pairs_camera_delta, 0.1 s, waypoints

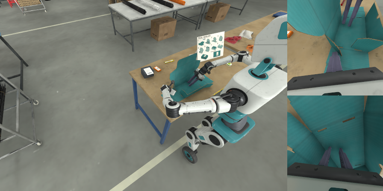R 490 -126 1284, -43 58 70, 4 78 -62, 34. L 290 -48 1220, 44 1 90, 78 48 -39, 0. Base. Camera 1721, -1 -63 -78

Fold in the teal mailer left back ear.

R: position x=+4 y=+13 z=+12 rotation rx=-0.3 ry=+1.0 rz=-1.0 grip=+1 | L: position x=+10 y=+1 z=-1 rotation rx=-0.4 ry=-2.1 rz=-3.2 | base forward=+0 left=+0 turn_left=+0.1
